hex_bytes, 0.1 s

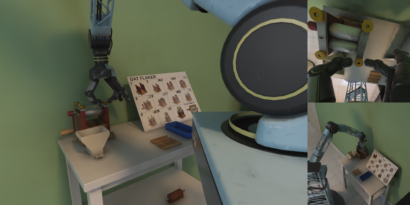R -227 188 876, 0 100 0, 73 0 68, 30, tips 0 -29 158, 30 104 171, 0 25 160, -30 105 171. Base. Camera 1155, -1 22 98, 100 4 0

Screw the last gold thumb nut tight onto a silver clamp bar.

8597DB801800800800C9080081280080082B7DF8007F47F98008337D6800800800
